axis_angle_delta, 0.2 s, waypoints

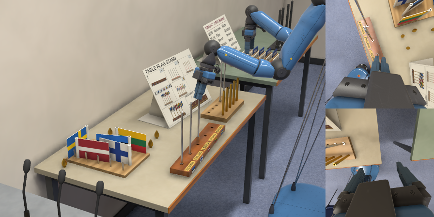R 519 -373 1033, 0 0 -100, 0 -100 0, 94. L 547 454 1040, 17 29 -94, 86 -52 0, 7. Base. Camera -108 2367 1865, 36 -84 -40, -92 -39 -1

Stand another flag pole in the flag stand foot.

right position: 0.0 0.0 0.0
left position: 0.1 0.3 -0.4; rotation: 0.24 -0.38 -0.89 0.8; gripper: 0.0
base: 0.0 0.0 0.0
